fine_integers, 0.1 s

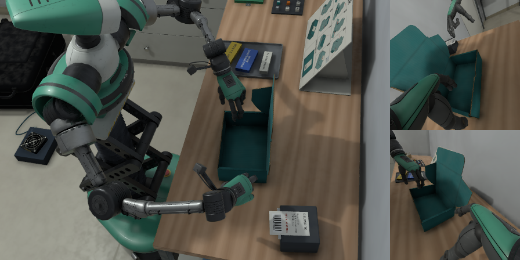R 541 -241 152, -32 34 -89, 70 72 3, 96, tips 15 -12 123, 23 106 124, 7 106 125, -10 41 66, -21 39 60. L 453 79 118, 0 -3 -100, -73 69 -2, 73, tips 15 -3 124, 24 -91 126, 6 -91 125, -10 -40 66, -22 -39 60. Base. Camera 744 -859 1290, -26 56 -79, 95 29 -11
54130,-24082,15165,-10039,-24963,-2827,9600,1469,-1217,12296,2348,10594,12422,659,10628,12532,-974,4053,6593,-2128,3891,5967,45331,7897,11830,12346,-28697,435,7297,1538,-287,12437,2364,-9073,12559,638,-9096,12515,-982,-4018,6582,-2164,-3893,5997,0,0,0

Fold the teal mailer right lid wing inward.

55292,-24608,15405,-11378,-23470,-3652,9600,1465,-1188,12247,2341,10589,12424,653,10663,12523,-976,4051,6598,-2070,3917,5902,46552,5474,11284,10542,-30221,-134,7340,1534,-286,12433,2370,-9078,12556,642,-9076,12513,-984,-4021,6570,-2125,-3970,5956,-1,-6,-1
